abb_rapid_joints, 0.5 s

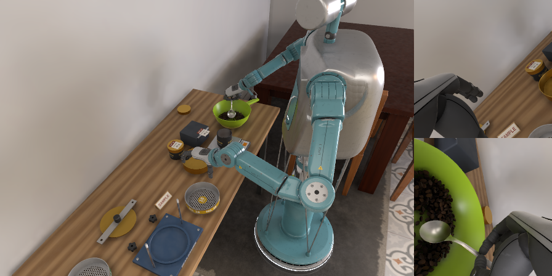R joints 20 57 -52 107 1 -55 40, 445 -357 102, 17 -42 -89, 96 28 5, 0, tips 18 35 106, 19 53 108, 7 44 65. L joints -3 60 -4 119 50 -43 11, 452 329 248, 28 -10 -95, -90 32 -30, 96, tips 15 12 123, 21 -106 124, 4 -106 125. Torso joints 442. Base. Camera 189 1081 1076, 21 -73 -65, -97 -23 -6
T_ROB_R: MoveAbsJ [19.7,56.6,-51.7,106.7,0.8,-54.7,40.3], vmax, fine, tool0;
T_ROB_R: g_MoveTo 0.0;
T_ROB_R: Set_thumb [17.6,35.4,105.9];
T_ROB_R: Set_index [18.9,53.0,107.9];
T_ROB_R: Set_middle [6.7,43.9,64.6];
T_ROB_L: MoveAbsJ [-3.0,59.6,-3.6,119.2,50.3,-42.7,10.5], vmax, fine, tool0;
T_ROB_L: g_MoveTo 96.0;
T_ROB_L: Set_thumb [15.2,12.0,123.1];
T_ROB_L: Set_index [21.2,-105.7,124.2];
T_ROB_L: Set_middle [4.1,-106.2,125.3];
Set_torso [441.8];
Set_base [0.0,0.0,0.0];

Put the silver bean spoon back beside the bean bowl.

T_ROB_R: MoveAbsJ [21.3,57.4,-51.8,111.8,-2.6,-63.6,36.7], vmax, fine, tool0;
T_ROB_R: Set_thumb [18.5,37.7,105.0];
T_ROB_R: Set_index [19.4,49.3,105.7];
T_ROB_R: Set_middle [6.6,43.9,64.5];
Set_base [0.0,0.2,0.0];
